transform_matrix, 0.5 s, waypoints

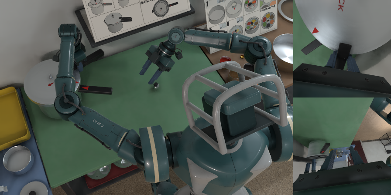R 416 171 233, -33 60 -73, -88 -48 0, 47. L 546 449 194, -2 1 -100, 87 50 -1, 30. Base. Camera -318 295 1307, 51 -9 -86, -16 -99 0
right matrix: 0.354 -0.876 -0.326 0.416 -0.641 -0.481 0.597 0.171 -0.680 -0.003 -0.733 0.233; gripper: 0.047
left matrix: -0.497 0.868 -0.016 0.546 0.867 0.497 0.014 0.449 0.020 -0.007 -1.000 0.194; gripper: 0.030
base: 0.000 0.000 0.000

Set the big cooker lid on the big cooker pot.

right matrix: 0.109 -0.982 -0.152 0.420 -0.556 -0.187 0.810 0.219 -0.824 -0.004 -0.567 0.196
left matrix: -0.499 0.866 -0.012 0.569 0.866 0.499 0.029 0.456 0.031 0.004 -1.000 0.192; gripper: 0.000
